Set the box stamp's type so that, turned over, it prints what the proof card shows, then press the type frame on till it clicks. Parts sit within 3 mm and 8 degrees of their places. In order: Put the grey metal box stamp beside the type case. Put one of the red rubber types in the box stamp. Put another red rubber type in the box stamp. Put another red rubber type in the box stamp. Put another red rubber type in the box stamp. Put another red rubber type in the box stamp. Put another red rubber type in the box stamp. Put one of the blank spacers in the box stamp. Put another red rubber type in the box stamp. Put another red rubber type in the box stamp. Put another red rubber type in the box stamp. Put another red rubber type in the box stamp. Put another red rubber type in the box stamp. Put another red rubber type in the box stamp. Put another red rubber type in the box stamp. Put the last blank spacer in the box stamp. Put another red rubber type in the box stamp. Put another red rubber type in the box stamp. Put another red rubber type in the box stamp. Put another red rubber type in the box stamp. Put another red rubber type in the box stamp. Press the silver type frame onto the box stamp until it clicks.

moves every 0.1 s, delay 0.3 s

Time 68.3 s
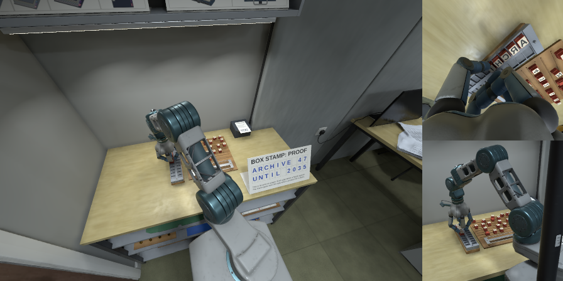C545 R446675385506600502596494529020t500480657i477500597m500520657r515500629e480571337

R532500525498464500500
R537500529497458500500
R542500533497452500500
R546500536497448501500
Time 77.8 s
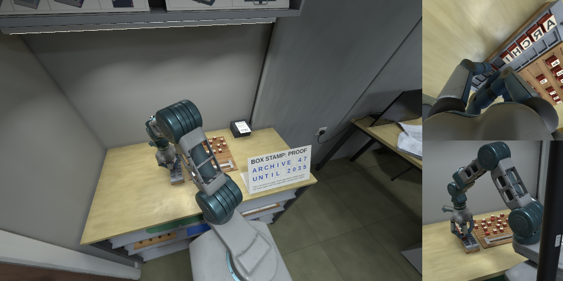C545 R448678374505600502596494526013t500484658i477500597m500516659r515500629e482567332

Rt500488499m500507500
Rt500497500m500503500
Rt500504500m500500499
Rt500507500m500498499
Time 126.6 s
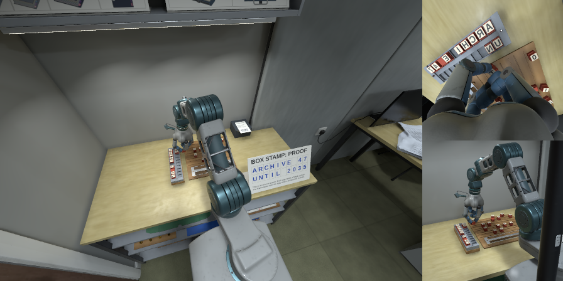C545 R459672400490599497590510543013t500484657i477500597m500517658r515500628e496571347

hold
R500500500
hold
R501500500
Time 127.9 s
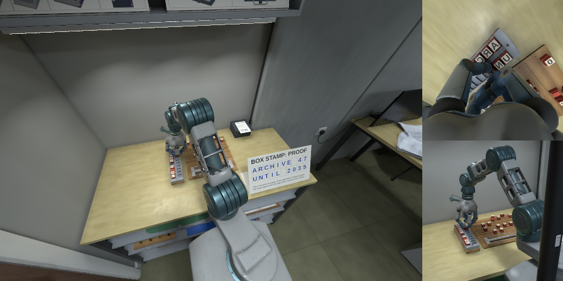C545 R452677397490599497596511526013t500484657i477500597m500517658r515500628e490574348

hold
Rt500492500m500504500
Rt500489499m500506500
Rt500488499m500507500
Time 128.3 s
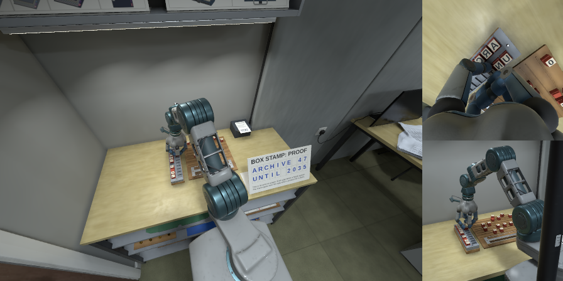C545 R452678397490599497596511526013t500484657i477500597m500516657r515500628e490574348

Rt500496500m500503500
Rt500501502m500499500
Rt500508503m500497500
Rt500510502
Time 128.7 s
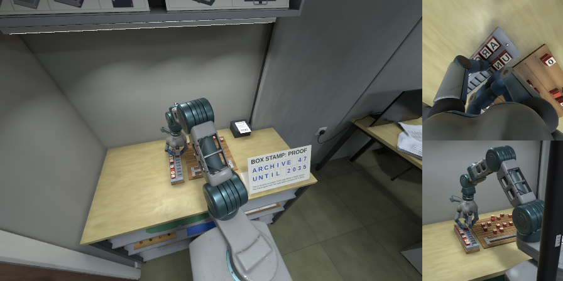C545 R452678397490599497596511526026t500476656i477500597m500521657r515500628e490574348

Rt500511501m500498500
Rt500505499
Rt500501496
Rt500492497
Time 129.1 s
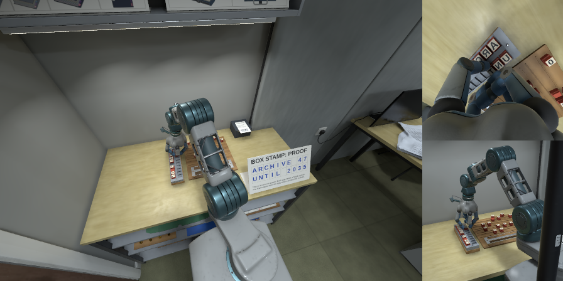C545 R452678397490599497596511526020t500481659i477500597m500520657r515500628e490574348

Rt500490497
Rt500489498
Rt500499500
Rt500504503
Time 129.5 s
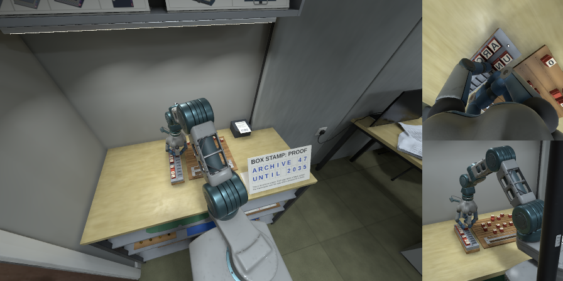C545 R452678397490599497596511526017t500482656i477500597m500519657r515500628e490574348

Rt500510502
Rt500510502
R500497500t500505501m500501500
R501493500t500501500
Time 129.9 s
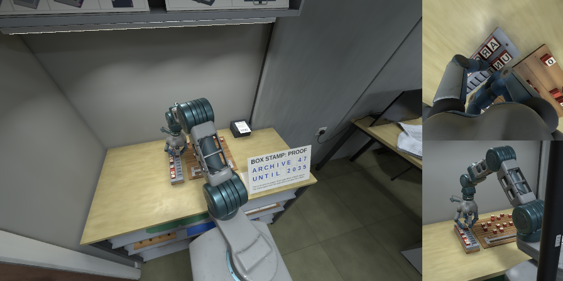C545 R452678397490599497596511526023t500477656i477500597m500519657r515500628e490574348

R502491500t500497498
R501491501500499500500t500495498
R502493503501495500500t500497499
R505497505501489500500t500499500
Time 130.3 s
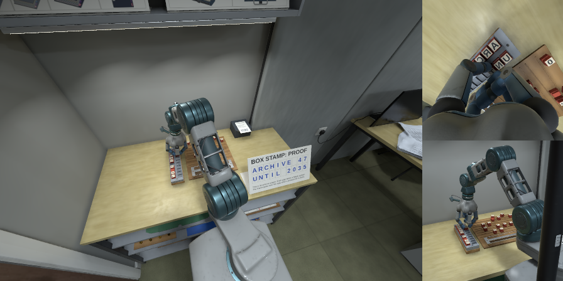C545 R452677397490599497596511526016t500484658i477500597m500519657r515500628e491574347

R510499508502483500500t500500501
R513500512502476500500
R516500515503469499500
R520500518504463499500
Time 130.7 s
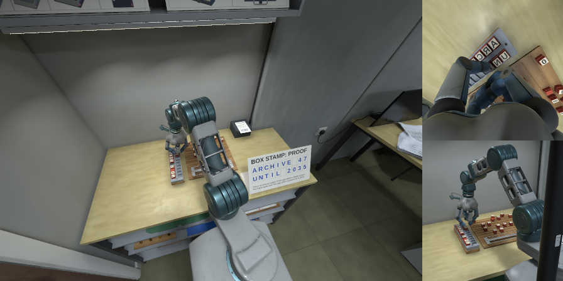C545 R453674398490599497594510534021t500480657i477500597m500519657r515500628e492573347

R523500520504457499500
R525500523504452499500
R527500525504449499500
R528500525504448499500
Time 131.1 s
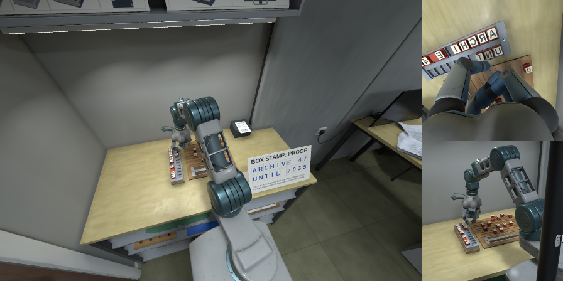C545 R460674404492600498571507570021t500480657i477500597m500520657r515500628e496574351

R528500525503447499500
R527500525503447499500
R527500525503448499500
R527500524503449498500
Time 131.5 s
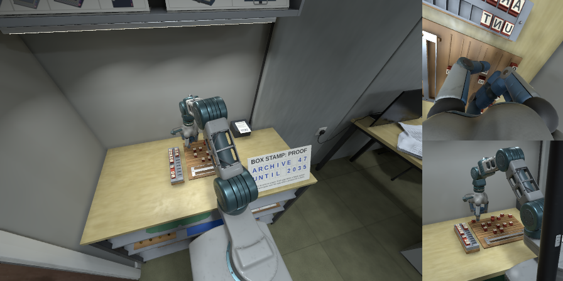C545 R471674415494600499506502600021t500480657i477500597m500520657r515500628e502578357

R525500523502452498500
R522501520501456498500
R519500517501463499500
R515500514501470499500
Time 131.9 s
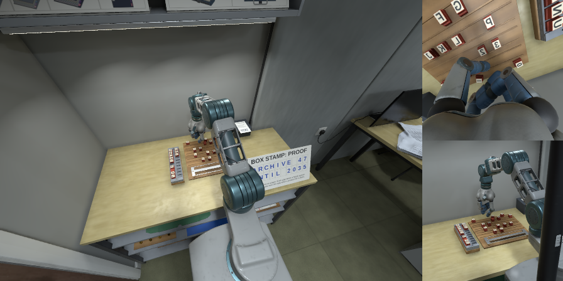C545 R482674425497600499436499577021t500480657i477500597m500520657r515500628e509583363

R511502511501477499500
R508505508501483499500
R505508505501490499500
R503509503501495500500
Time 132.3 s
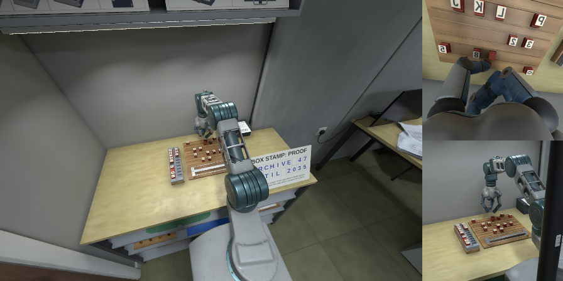C545 R491674433499600499405499531021t500480657i477500597m500520657r515500628e513589368

R501508501
R501504500500500500500
hold
hold
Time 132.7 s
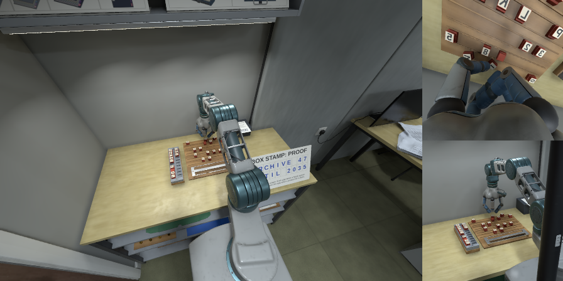C545 R493677435500600500401500514021t500480657i477500597m500520657r515500628e514592369

R500506500500503500500
R500512500500505500500
R500513500500504500500
R500511500500502500500
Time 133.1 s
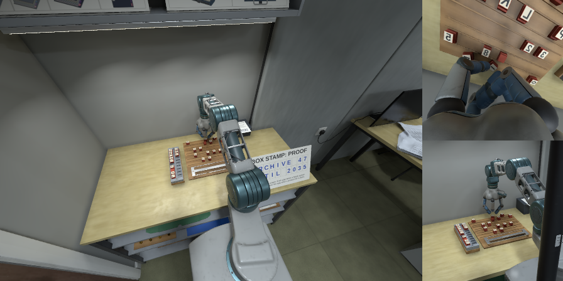C545 R493678435500600500401500514021t500480657i477500597m500520657r515500628e514592369

R500506500
hold
hold
hold
